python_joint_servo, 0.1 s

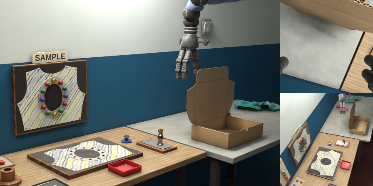R joints 140 34 -129 102 -75 37 59, 746 -256 270, 0 0 -100, 0 100 0, 143, tips 0 -84 177, 15 82 179, -15 82 179. Torso joints 495. Camera 10 1419 526, 50 -84 -19, -86 -51 2
arm.servo_j([2.450, 0.588, -2.260, 1.779, -1.308, 0.654, 1.026])
arm.gripper.move(0.143)
arm.move_thumb(0.000, -0.084, 0.177)
arm.move_index(0.015, 0.082, 0.179)
arm.move_middle(-0.015, 0.082, 0.179)
torso.move(0.495)

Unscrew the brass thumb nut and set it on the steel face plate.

arm.servo_j([2.411, 0.548, -2.217, 1.757, -1.305, 0.652, 1.134])
arm.gripper.move(0.127)
arm.move_thumb(0.000, -0.075, 0.176)
arm.move_index(0.015, 0.072, 0.178)
arm.move_middle(-0.015, 0.072, 0.178)
